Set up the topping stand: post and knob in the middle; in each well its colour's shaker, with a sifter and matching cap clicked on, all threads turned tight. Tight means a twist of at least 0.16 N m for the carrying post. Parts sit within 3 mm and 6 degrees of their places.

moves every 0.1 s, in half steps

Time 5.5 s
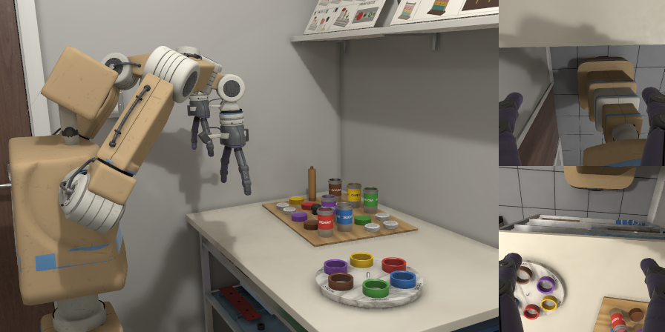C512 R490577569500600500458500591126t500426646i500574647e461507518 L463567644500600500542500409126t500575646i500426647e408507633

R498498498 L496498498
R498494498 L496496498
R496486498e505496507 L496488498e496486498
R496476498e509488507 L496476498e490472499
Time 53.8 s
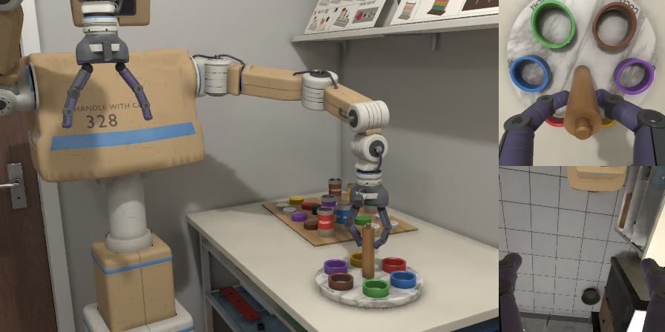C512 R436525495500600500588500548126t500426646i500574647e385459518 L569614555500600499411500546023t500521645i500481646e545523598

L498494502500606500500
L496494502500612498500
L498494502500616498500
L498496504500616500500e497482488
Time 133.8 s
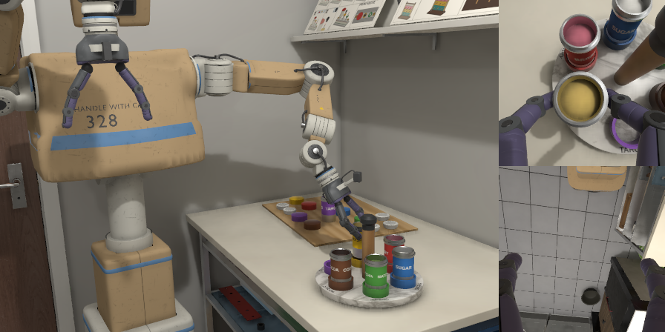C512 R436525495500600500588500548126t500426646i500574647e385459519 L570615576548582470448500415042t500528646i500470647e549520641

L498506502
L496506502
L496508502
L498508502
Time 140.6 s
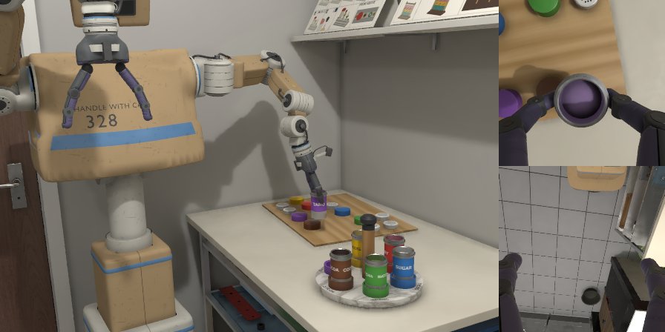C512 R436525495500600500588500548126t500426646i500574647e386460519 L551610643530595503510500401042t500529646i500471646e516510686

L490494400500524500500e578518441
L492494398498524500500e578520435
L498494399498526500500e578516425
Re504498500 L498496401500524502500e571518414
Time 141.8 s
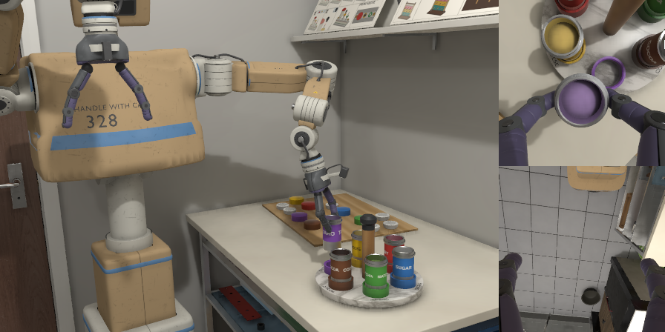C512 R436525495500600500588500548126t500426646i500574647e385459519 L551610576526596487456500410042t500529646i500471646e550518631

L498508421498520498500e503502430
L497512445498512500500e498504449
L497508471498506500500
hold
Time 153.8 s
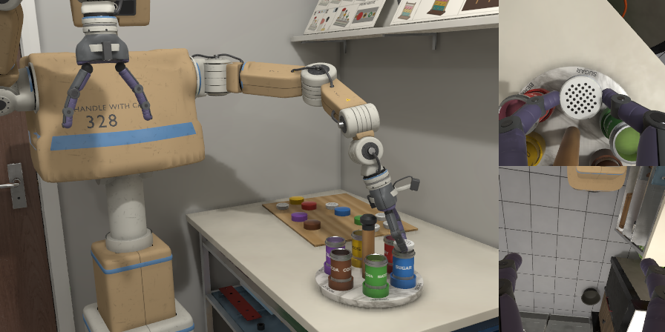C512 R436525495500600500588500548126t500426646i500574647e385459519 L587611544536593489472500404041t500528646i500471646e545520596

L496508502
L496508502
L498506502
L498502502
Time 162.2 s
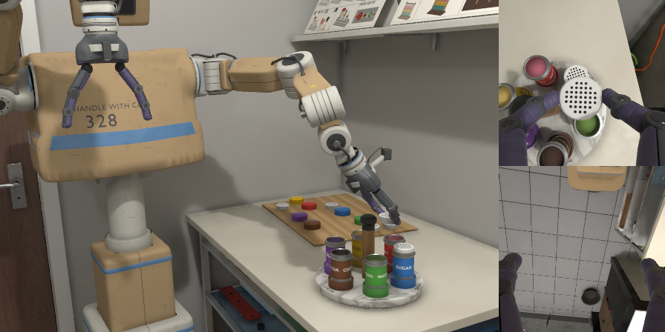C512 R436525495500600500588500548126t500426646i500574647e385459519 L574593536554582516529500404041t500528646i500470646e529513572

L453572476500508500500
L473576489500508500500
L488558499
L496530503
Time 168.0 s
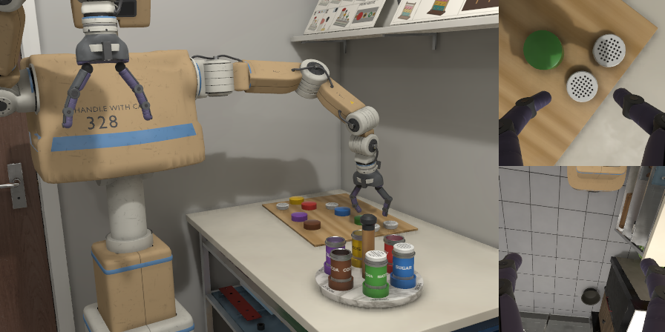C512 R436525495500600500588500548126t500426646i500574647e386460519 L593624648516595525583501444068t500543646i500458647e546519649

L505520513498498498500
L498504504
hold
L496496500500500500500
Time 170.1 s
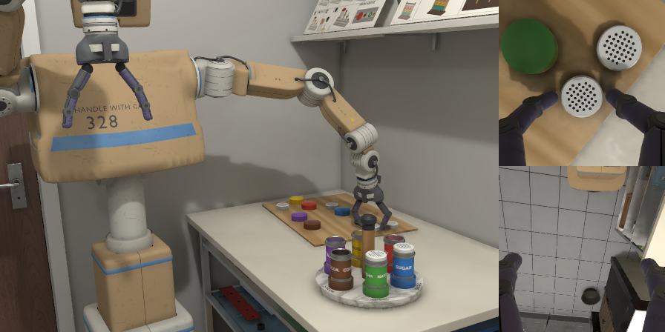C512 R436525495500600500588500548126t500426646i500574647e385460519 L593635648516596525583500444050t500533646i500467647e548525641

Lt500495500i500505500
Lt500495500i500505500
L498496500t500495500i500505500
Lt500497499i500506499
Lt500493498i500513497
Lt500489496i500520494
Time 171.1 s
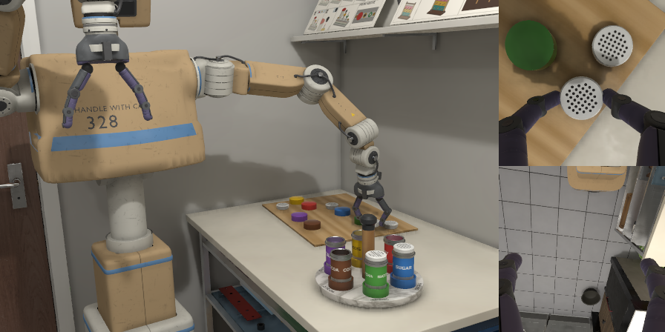C512 R436525495500600500588500548126t500426646i500574647e385460519 L593630645517596524582500442041t500529646i500471646e548522644

L489448412500516500500
L490452400500516500500
L490460400502516500500e509500457
L490462398502516500500
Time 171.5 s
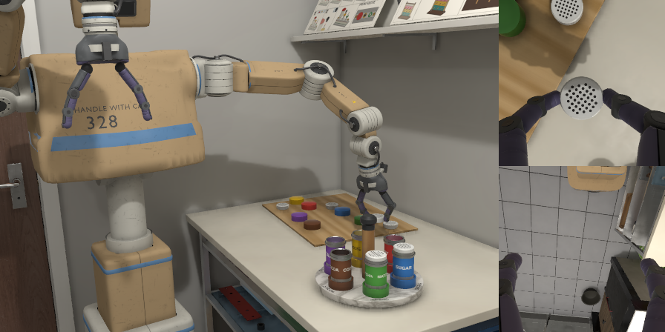C512 R436525495500600500588500548126t500426646i500574647e386460519 L592620624520595522574500433041t500529646i500471646e549519640

L488462398500516500500
L488462400500516500500
L488464400500516500500
L490462398500518500500e506486416
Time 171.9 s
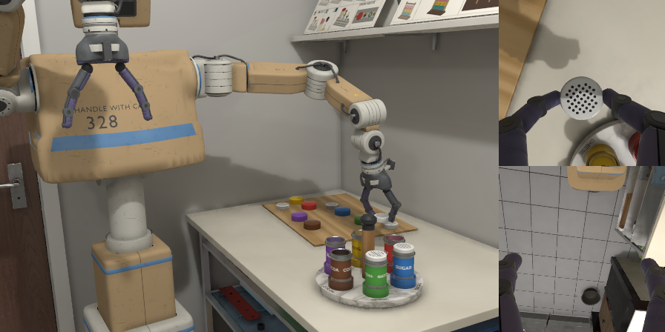C512 R436525495500600500588500548126t500426646i500574647e385460519 L590613602523595519565500424041t500529646i500471646e551518628

L490462398500518500500
L491462396500516500500
L488472398500516500500
L490480398500516500500
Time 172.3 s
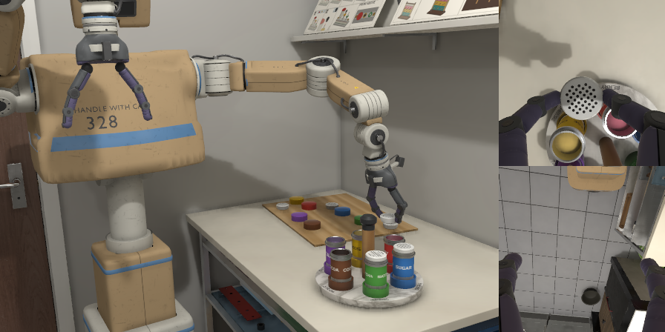C512 R436525495500600500588500548126t500426646i500574647e385460519 L589606579525596516555500417041t500529646i500471646e550515610

L490498414500514500500
L491518442500510500500
L494520469500506498500
hold
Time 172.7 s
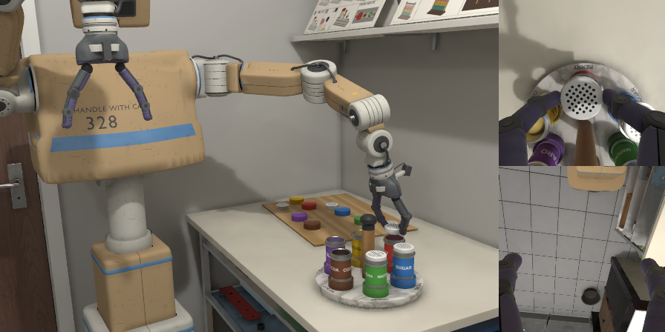C512 R436525495500600500588500548126t500426646i500574647e385460519 L587609564525596515548501412041t500529646i500471646e545518596

L498498502
L496496503498500500500
hold
L496496502
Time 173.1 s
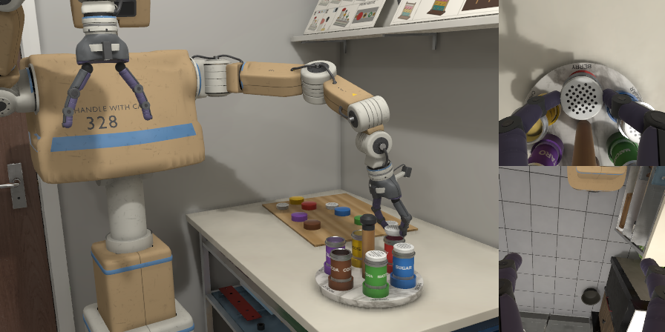C512 R436525495500600500588500548126t500426646i500574647e385460519 L587609564526596514548500412041t500529646i500471646e545518596

L498500502
L496504502
L496506503
L496506503
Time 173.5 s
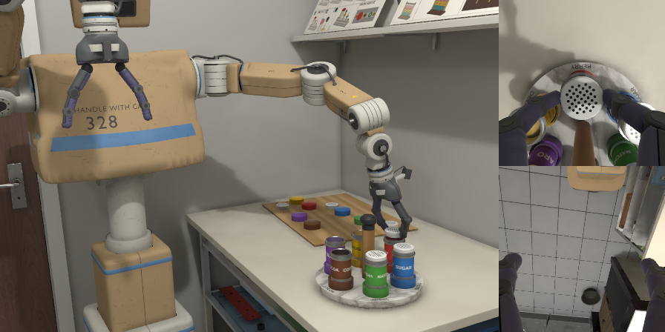C512 R436525495500600500588500548126t500426646i500574647e385460519 L588611564526596514548500412041t500529646i500471646e545519596

L496508502
L496508502
L496506502
L496504502
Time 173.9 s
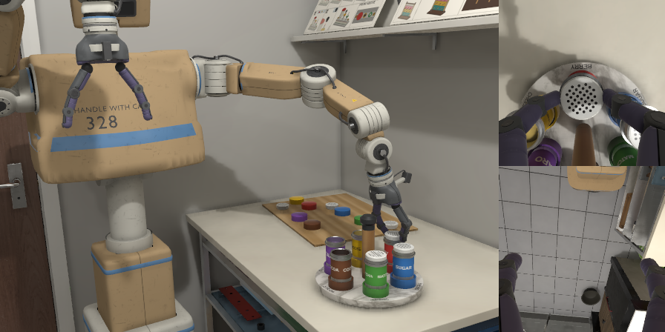C512 R436525495500600500588500548126t500426646i500574647e385460519 L588613564526596514548500412041t500529646i500471646e545521595

hold
L496498502
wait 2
Lt500493499i500510498
L496496502t500499500i500501500
L496494502t500502500i500498500
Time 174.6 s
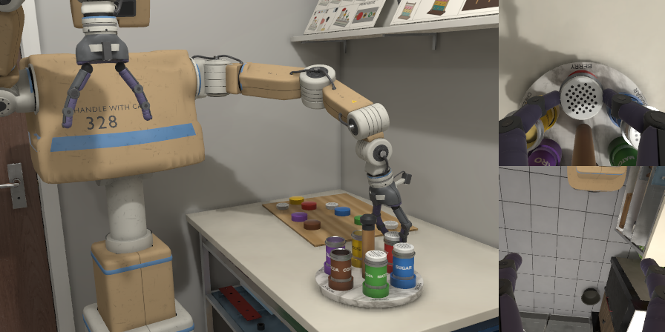C512 R436525495500600500588500548126t500426646i500574647e386460519 L587613564526596514548500412041t500529646i500471646e544521595

L498490502t500504500i500496500
L496474502t500509500i500491500
L493460507t500513500i500488500
L484464534500498500500t500509500i500491500
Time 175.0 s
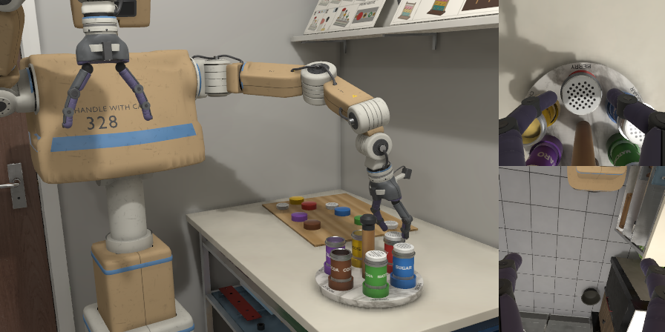C512 R436525495500600500588500548126t500426646i500574647e385460519 L587609565526596514548500412059t500538646i500463647e546518597

L472478565500494500500
L463490586500484498500
L458500596502476498500
Re510504501 L458504598502472498500e508490563
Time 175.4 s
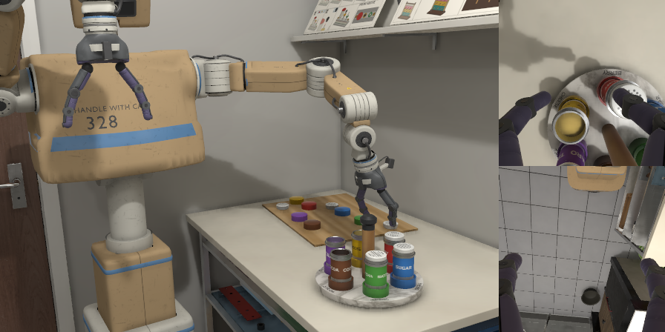C512 R436525495500600500588500548126t500426646i500574647e385460519 L581607581526595517557499418067t500542646i500458646e550516615

L458508600504468498500e505490561
L456508599504468498500e500504563
L457508602504470498500e498508566
L460508600504470500500
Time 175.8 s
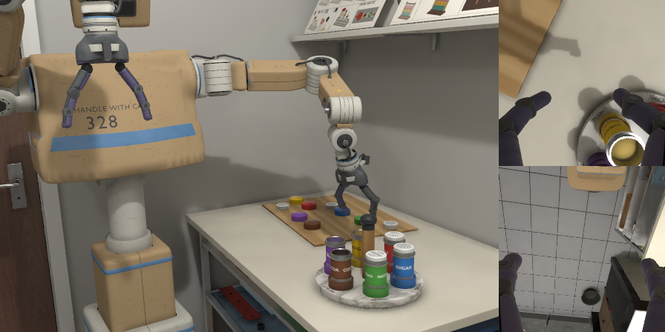C512 R436525495500600500588500548126t500426646i500574647e386460519 L572609603523594524574499433067t500542646i500458646e551515630

L458510600504470500500
L458508596502470498500
L460508596504470498500
L460508598504470498500
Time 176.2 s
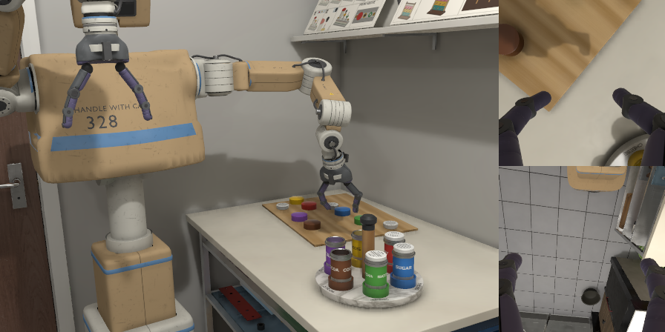C512 R436525495500600500588500548126t500426646i500574647e386460519 L564612625518593531587499451068t500542646i500458646e547517646

L460508598504470500500
L458508600504470500500
L458508598504472498500
L460508596504470498500
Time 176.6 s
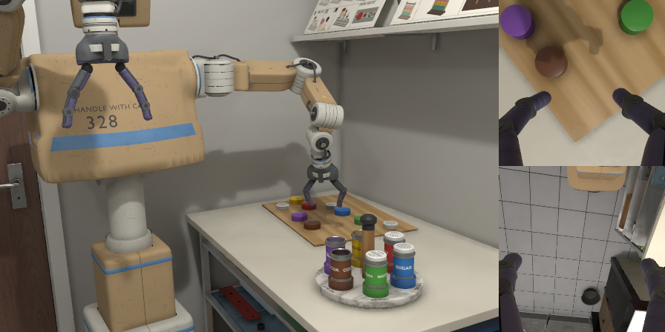C512 R436525495500600500588500548126t500426646i500574647e386460519 L555614646511592537596500472068t500542646i500458646e541517661

L460508598504470500500
L462506596504472500500
L460506598502470498500e455488557
L460508600502470498500e451490554
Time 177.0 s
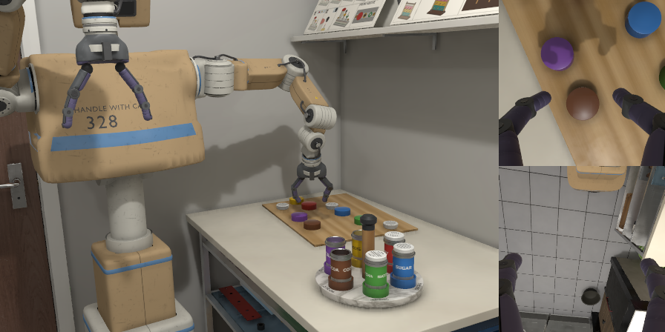C512 R436525495500600500588500548126t500426646i500574647e386460519 L547617668502591541600500495068t500542646i500458646e531514673

L460508598504472500500e454494545
L460508598504470500500e455494539
L460508596504470500500e460492531
L460508598504472500500e462494528
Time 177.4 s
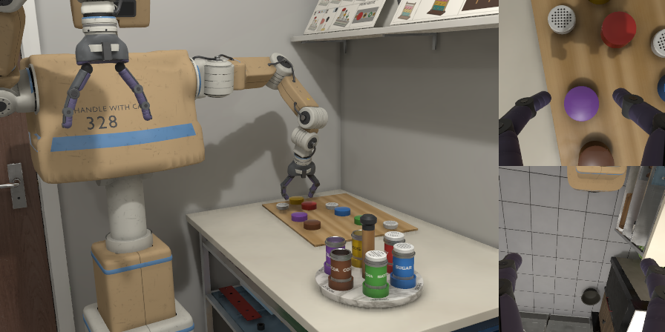C512 R436525495500600500588500548126t500426646i500574647e386460519 L538619689492590543599500517068t500542646i500458646e521513682

L460510598504472500500e465500524
L460512600502470500500e469508522
L462516594502472500500e476514517
L471520573502478500500e483522508
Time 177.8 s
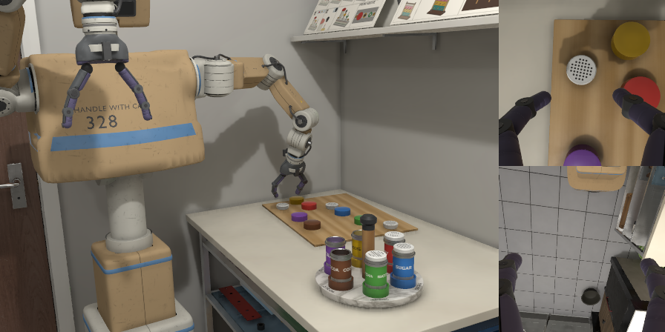C512 R436525495500600500588500548126t500426646i500574647e386460519 L531622708483589542593500536068t500542646i500458646e515514687

L480520552502486498500e487530506
L487510527502494498500e494520503
Le498510500
hold
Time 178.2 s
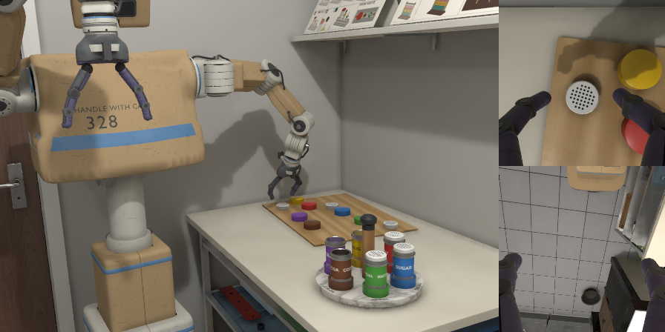C512 R436525495500600500588500548126t500426646i500574647e386460519 L527626718480589541590500544068t500542646i500458646e512518688

L498498500
L500500500500500500500t500495500i500505500
L500512500e496522500
L500526500t500495500i500505500e490538501
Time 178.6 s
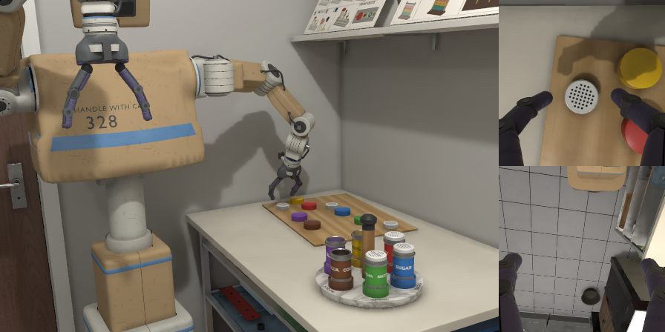C512 R436525495500600500588500548126t500426646i500574647e386460519 L528627718480589541590500544061t500539646i500461646e512520688

L498534500t500495500i500505500e490548499
L498532500t500495500i500505500e482552500
L496524500t500495500i500505500e486542498
L496518500t500495500i500505500e490530497
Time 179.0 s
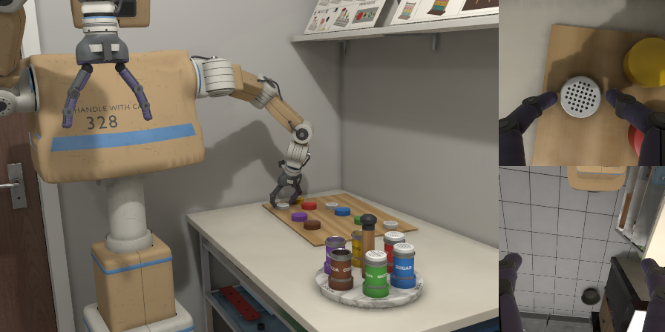C512 R436525495500600500588500548126t500426646i500574647e386460519 L528634718479589541590500544052t500534646i500466646e509530688

Lt500495500i500505500
Lt500495500i500505500
Lt500498500i500501500
Lt500496499i500507499
Lt500492498i500514497
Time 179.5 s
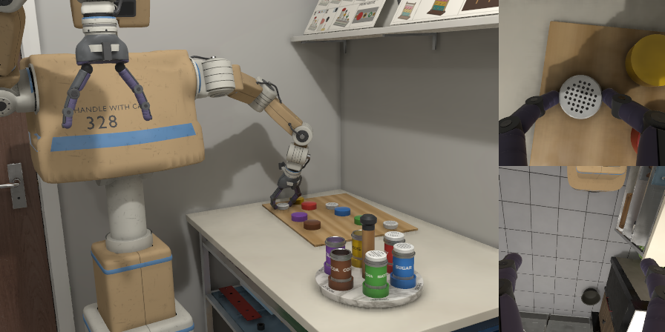C512 R436525495500600500588500548126t500426646i500574647e386460519 L528636718479589541590500544043t500529646i500469647e508531688

L496498500t500488497i500519495
L496496500
L497478496t500486496i500519495e493492505
L498462484500504500500e489478511
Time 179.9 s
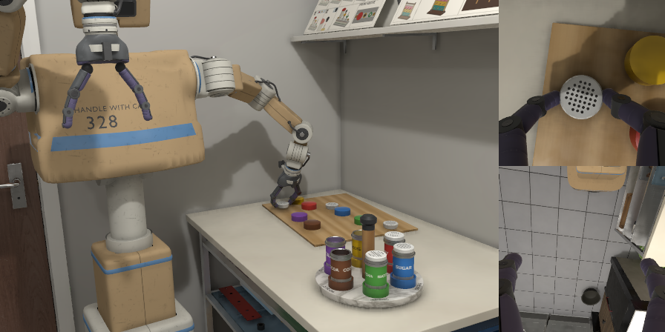C512 R436525495500600500588500548126t500426646i500574647e386460519 L528633717480589542590500544041t500528646i500471646e507530689

L498458451500512500500e493474509
L496462417500518500500
L496470397500520500500e525478493
L499476393500522500500e557472477
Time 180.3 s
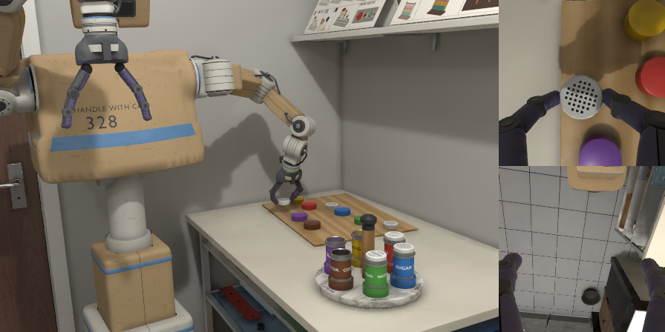C512 R435525495500600500588500548126t500426646i500574647e386460519 L528626698487589544595499531041t500528646i500471646e508525689

L499482395500522502500e582472458
L497484393500520502500e598470441
L495484391500520502500e604478422
L495484393500520502500e602484408
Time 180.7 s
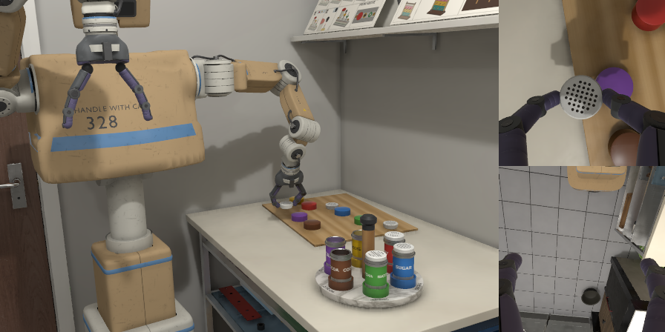C512 R436525495500600500588500548126t500426646i500574647e386460519 L528623675494588546599499515041t500528646i500471646e527519677

L495484395500520502500e591496394
L493484392500520502500e576508390
L493484390500520502500e560514386
L497484395500520502500
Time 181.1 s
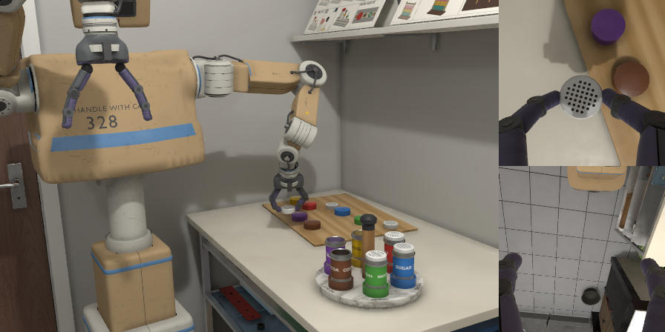C512 R436525495500600500588500548126t500426646i500574647e386460519 L528620651501589546600500499041t500528646i500471646e544520653

L495486395500522502500
L497484395500522500500
L497484393500520500500
L497484395500520500500e505488376
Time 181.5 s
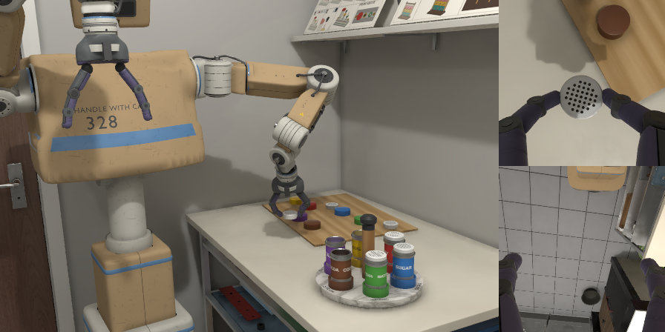C512 R436525495500600500588500548126t500426646i500574647e386460519 L528617628508589546599500483041t500528646i500471646e550523627

L496484397500520500500e494470368
L496484397500520500500e484472383
L497482393500522502500e473472390
L497482395500522502500e468472401
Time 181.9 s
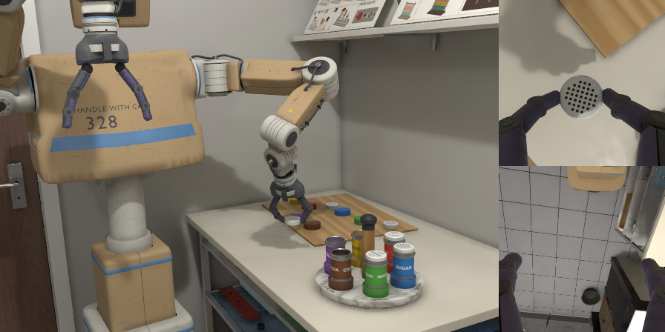C512 R436525495500600500588500548126t500426646i500574647e386460519 L528614604515588544594500467041t500528646i500471646e547517600

L496484397498520500500e463470409
L498484397498520500500e454470416
L503482396498522500500
L507484396500522500500
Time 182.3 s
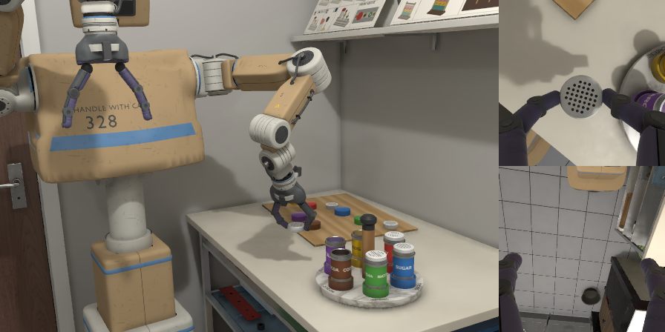C512 R436525495500600500588500548126t500426646i500574647e386460519 L528611581522589541588500453041t500528646i500471646e537511582

L512484401500522500500
L520484400498522500500
L536484404498522498500
L549484411498522498500
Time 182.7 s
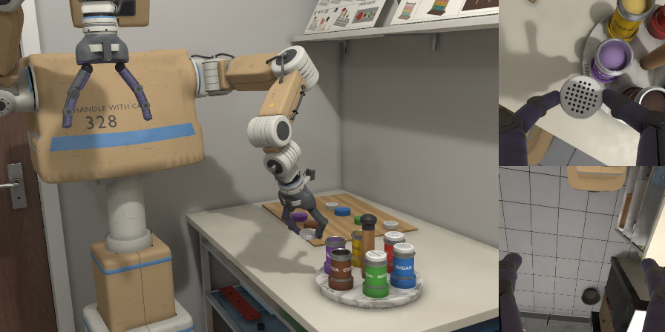C512 R436525495500600500588500548126t500426646i500574647e386460519 L535608559528589537579501439041t500528646i500471646e528510571

L562486421498522500500
L571492430498522500500
L560506451498516498500
L542514469498510496500
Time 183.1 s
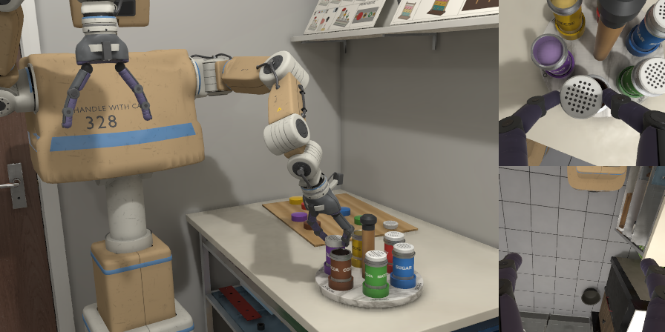C512 R436525495500600500588500548126t500426646i500574647e386460519 L548608545532589533571501429041t500528646i500471646e521512565

L522510485498506498500
hold
hold
hold
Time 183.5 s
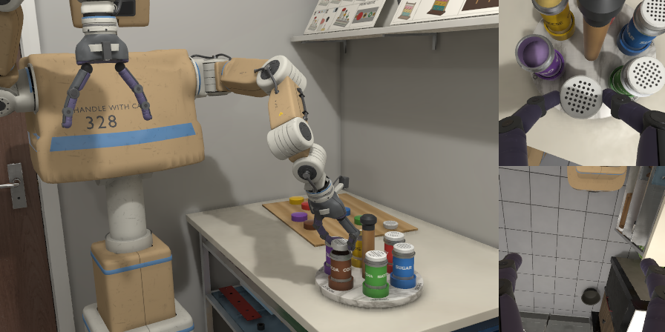C512 R436525495500600500588500548126t500426646i500574647e386459519 L550609543533589532569501428041t500528646i500471646e519515564

L498498504498500498500
hold
L498500504
L498504504
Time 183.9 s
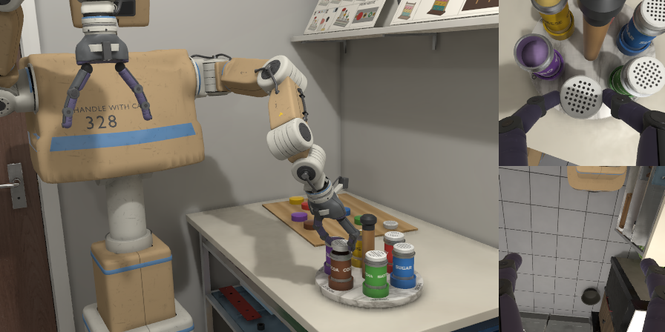C512 R436525495500600500588500548126t500426646i500574647e386460519 L550610543533589532569500428041t500528646i500471646e519515564

L497506506
L498506504
L498508504
L498508504
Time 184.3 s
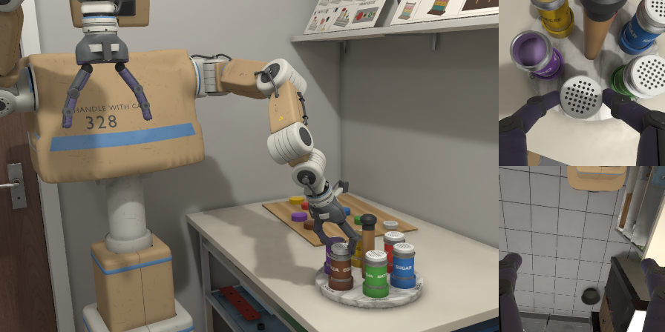C512 R436525495500600500588500548126t500426646i500574647e386460519 L550612544533589532569500428041t500528646i500471646e519517564

L498508504
L498506502
L498502502
hold
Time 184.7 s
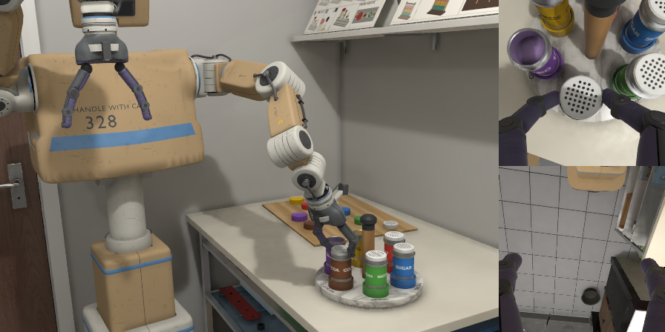C512 R435525495500600500588500548126t500426646i500574647e386460519 L550614544533589532570500428041t500528646i500471646e519518563

hold
L498498502t500492498i500512497
L498496502t500498500i500503500
Lt500502500i500499500
L498490504t500504500i500497500
L498474504t500507500i500494500
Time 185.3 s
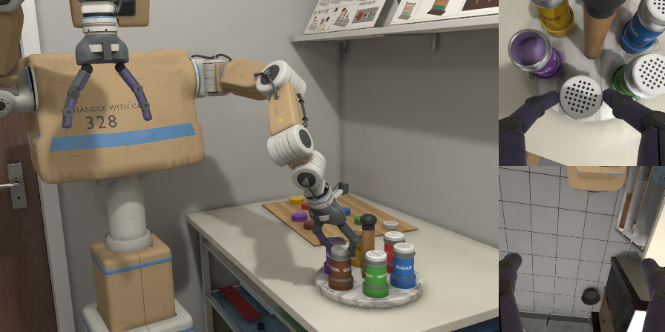C512 R436525495500600500588500548126t500426646i500574647e386460519 L550612544533589532569500428047t500531646i500468647e519518563

L497458508t500513500i500487500
L490450529i500490500
L486450553502502500500t500507500i500494500
L480470582502508500500t500502500
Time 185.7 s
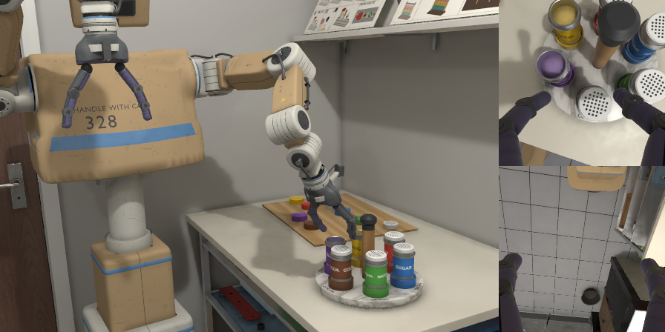C512 R436525495500600500588500548126t500426646i500574647e386459519 L549603551535589531568499427068t500543646i500458647e525508569

L479492602502512500500
L490506612500514500500
L509514610502512502500
L525516606502512502500
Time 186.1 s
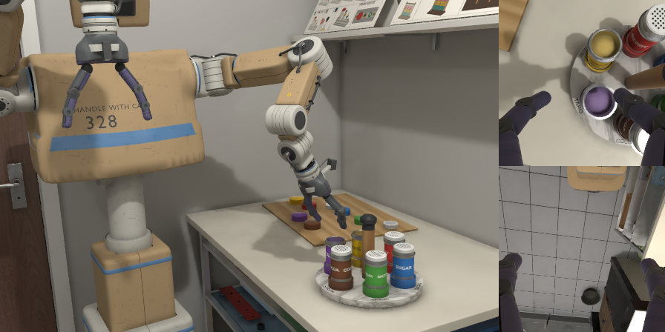C512 R436525495500600500588500548126t500426646i500574647e386460519 L548605571537589528561499421068t500543646i500458647e539504584

L538516599502514500500
L549516595500514500500
L556516589500514500500e539522610
L560516588500514500500e533536627
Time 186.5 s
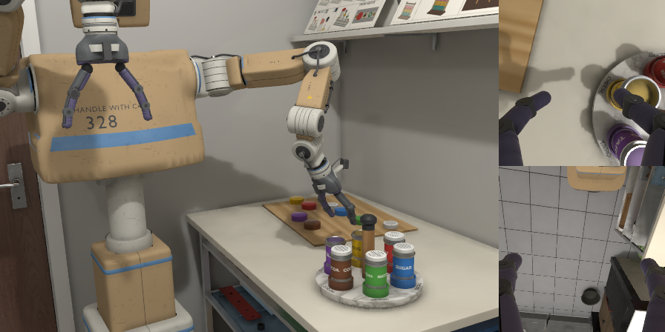C512 R436525495500600500588500548126t500426646i500574647e386460519 L561610594539589523551500414068t500543646i500458647e548507606

Re508506503 L562516586500514500500e520544637
L564516586500514498500e503544641
L566514589500514498500e486536635
L566514587500514498500e477526624
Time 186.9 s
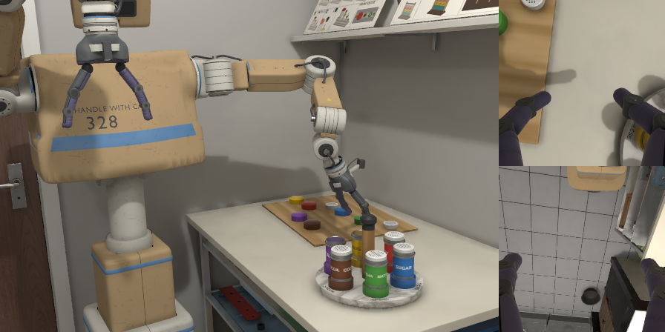C512 R436525495500600500588500548126t500426646i500574647e386460519 L576614613541589519542500409068t500543646i500458647e550516637

L564514582498514498500e469516605
L568514585498516498500
L568514585498516498500
L566516583498514498500
